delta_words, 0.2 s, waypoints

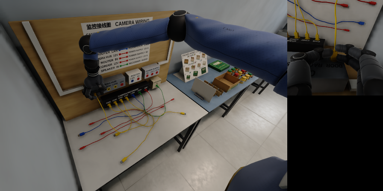R -287 608 632, -11 99 2, -78 -7 -62, 6, tips 0 -17 159, 15 8 160, -15 14 160. Base. Camera 822, 4 68 74, 100 -6 0

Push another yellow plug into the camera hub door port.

R left 3 away 5 tipaway 0 close 6t500521487i500484491m500482490 B500500500
